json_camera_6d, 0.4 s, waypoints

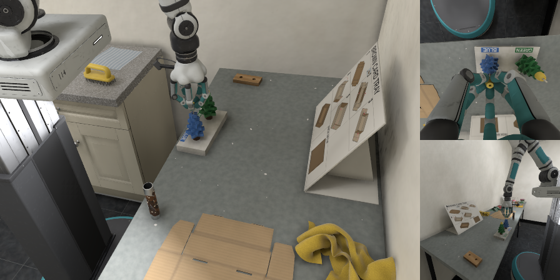R -54 -112 1095, 7 77 64, 96 -22 16, 15, tips 0 -16 145, 15 -5 146, 9 12 146, -9 12 146, -15 -5 146. Base. Camera 1568, -7 -77 -64
{"arm": {"position": [-0.054, -0.112, 1.095], "rotation": [-0.267, -0.602, 0.753, 0.961, -0.223, 0.162], "gripper": 0.015, "thumb": [0.000, -0.016, 0.145], "index": [0.015, -0.005, 0.146], "middle": [0.009, 0.012, 0.146], "ring": [-0.009, 0.012, 0.146], "little": [-0.015, -0.005, 0.146]}, "base": [0.000, 0.000, 0.000]}

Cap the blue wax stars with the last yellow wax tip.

{"arm": {"position": [-0.053, -0.096, 1.107], "rotation": [-0.267, -0.602, 0.753, 0.961, -0.223, 0.162], "gripper": 0.000, "thumb": [0.000, -0.014, 0.144], "index": [0.008, -0.003, 0.142], "middle": [0.007, 0.009, 0.144], "ring": [-0.006, 0.008, 0.143], "little": [-0.009, -0.004, 0.143]}, "base": [0.000, 0.000, 0.000]}
